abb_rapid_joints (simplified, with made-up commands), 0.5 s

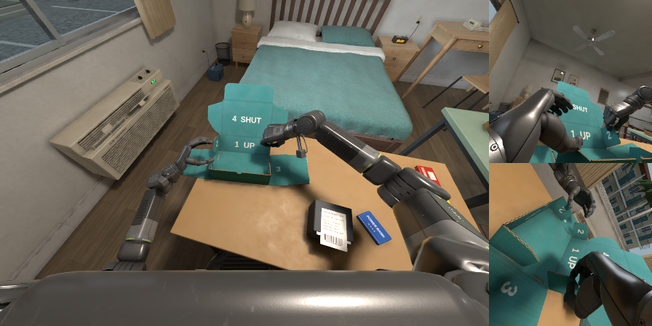R joints 53 36 -59 86 75 -54 -51, 540 -112 871, 32 -1 -95, 14 99 3, 0, tips 18 39 105, 19 53 108, 7 44 65, -10 41 58, -22 41 53. L joints 5 16 -2 84 126 -48 -55, 482 136 905, 27 -94 -20, -77 -9 -63, 56, tips 14 -12 124, 21 -82 126, 4 -83 125, -13 -83 122, -27 -84 109. Torso joints 330. Base. Head 0 54. Camera 70 0 1411, 57 0 -82, 0 -100 0
T_ROB_R: MoveAbsJ [52.7,35.6,-58.6,86.1,74.9,-53.9,-51.3], v10, fine, tool0;
T_ROB_R: g_MoveTo 0.0;
T_ROB_R: Set_thumb [17.5,38.9,105.2];
T_ROB_R: Set_index [19.1,52.6,108.4];
T_ROB_R: Set_middle [6.6,43.8,65.2];
T_ROB_R: Set_ring [-9.7,40.7,57.6];
T_ROB_R: Set_little [-21.5,40.8,52.5];
T_ROB_L: MoveAbsJ [5.1,16.2,-2.3,84.0,125.8,-47.5,-54.5], v10, fine, tool0;
T_ROB_L: g_MoveTo 55.5;
T_ROB_L: Set_thumb [14.1,-11.8,124.3];
T_ROB_L: Set_index [20.7,-82.2,125.5];
T_ROB_L: Set_middle [4.2,-82.5,125.4];
T_ROB_L: Set_ring [-12.5,-83.0,121.6];
T_ROB_L: Set_little [-27.2,-84.4,108.9];
Set_torso [329.7];
Set_base [0.0,0.0,0.0];
Set_head [0.0,54.0];

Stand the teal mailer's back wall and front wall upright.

T_ROB_R: MoveAbsJ [45.4,39.1,-60.1,95.4,63.4,-45.8,-45.7], v100, fine, tool0;
T_ROB_R: Set_thumb [21.4,60.3,90.3];
T_ROB_R: Set_index [24.3,30.1,89.9];
T_ROB_R: Set_middle [6.6,44.8,62.5];
T_ROB_R: Set_ring [-9.8,41.0,56.9];
T_ROB_R: Set_little [-21.4,41.3,51.3];
T_ROB_L: MoveAbsJ [5.2,15.7,-2.1,83.0,125.9,-48.2,-55.7], v10, fine, tool0;
T_ROB_L: g_MoveTo 63.6;
T_ROB_L: Set_thumb [5.6,-4.1,122.7];
T_ROB_L: Set_index [20.6,-81.4,125.5];
T_ROB_L: Set_middle [4.3,-82.4,124.6];
T_ROB_L: Set_ring [-12.6,-82.5,121.6];
T_ROB_L: Set_little [-27.5,-84.4,108.9];
Set_base [-0.2,0.0,0.0];
